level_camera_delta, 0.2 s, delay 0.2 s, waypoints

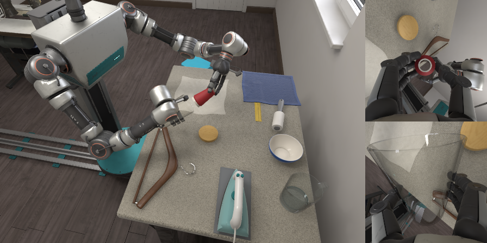R -63 820 753, 16 88 44, 39 35 -85, 92, tips 0 -59 145, 23 50 146, 0 52 146, -23 51 146. L 117 716 794, -40 71 -58, -29 -70 -65, 37, tips 0 26 144, 23 -19 145, 0 -29 147, -23 -23 146. Camera 944, -2 76 64, 100 3 0

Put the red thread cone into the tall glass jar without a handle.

R501498500500500500485t500528500i500484499m500482499r500483499 L497499505500500503486t500485495i500503499m500517495r500507498
